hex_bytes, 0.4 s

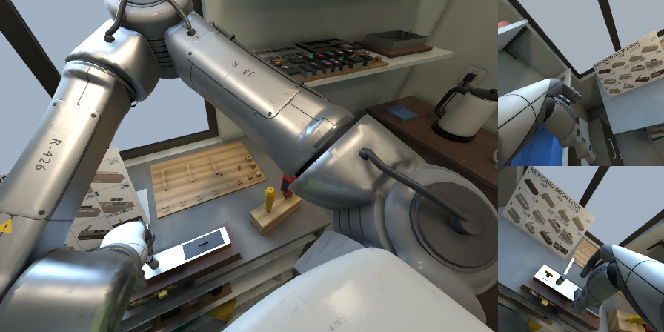R -218 419 133, -1 100 1, -42 -2 91, 15, tips 16 29 123, 18 73 124, 7 47 80, -11 44 71. L -618 200 -128, 0 100 0, 63 0 -78, 104, tips 9 10 133, 25 -112 135, 7 -113 135, -11 -113 131. Base. Head -39 46. Camera 666, 0 72 70, 100 0 0

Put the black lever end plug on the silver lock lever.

7B36F071F800800800DA8800800800800800800800800800800800800800800800800800800000800800800800800800800800800800800800800800800800800
